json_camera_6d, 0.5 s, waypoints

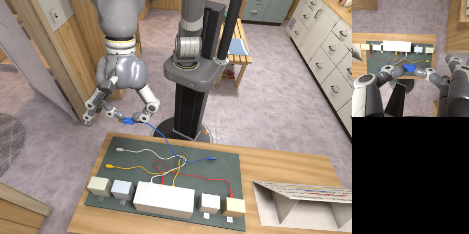R -128 4 487, -7 81 58, -99 -13 6, 22, tips 0 -26 158, 30 95 176, 0 19 161, -30 100 174. Base. Camera 886, 4 -63 -78
{"arm": {"position": [-0.128, 0.004, 0.487], "rotation": [-0.123, 0.572, -0.811, -0.990, -0.129, 0.059], "gripper": 0.022, "thumb": [0.000, -0.026, 0.158], "index": [0.030, 0.095, 0.176], "middle": [0.000, 0.019, 0.161], "ring": [-0.030, 0.100, 0.174]}, "base": [0.000, 0.000, 0.000]}

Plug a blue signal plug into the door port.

{"arm": {"position": [-0.135, 0.002, 0.498], "rotation": [-0.123, 0.572, -0.811, -0.990, -0.129, 0.060], "gripper": 0.007, "thumb": [0.000, -0.016, 0.153], "index": [0.030, 0.095, 0.176], "middle": [0.000, 0.004, 0.154], "ring": [-0.030, 0.100, 0.175]}, "base": [0.000, 0.000, -0.001]}
